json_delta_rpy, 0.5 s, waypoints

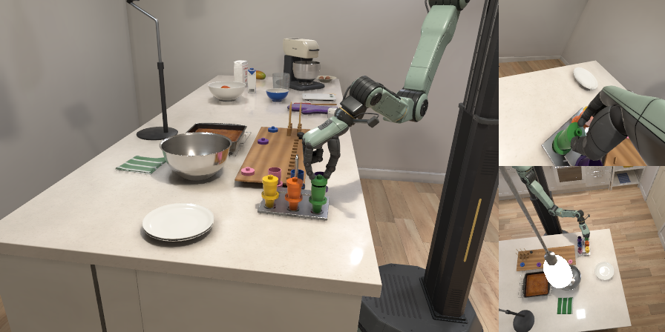R 480 496 138, 0 0 -100, 96 28 0, 13, tips 19 32 149, 21 75 150, 8 54 78, -13 50 70. Base. Camera 496 1556 588, 16 -91 -38, -98 -17 0

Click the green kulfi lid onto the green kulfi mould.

{"arm": {"position": {"x": 0.7, "y": 0.1, "z": -14.2}, "rotation": {"roll": -0.3, "pitch": -0.1, "yaw": 0.0}, "grip": 0.00, "thumb": {"thumb_x": 0.9, "thumb_y": 7.4, "thumb_z": -1.5}, "index": {"index_x": 0.9, "index_y": -6.6, "index_z": -1.9}, "middle": {"middle_x": 0.0, "middle_y": 0.0, "middle_z": -0.3}, "ring": {"ring_x": 0.0, "ring_y": 0.0, "ring_z": 0.2}}}
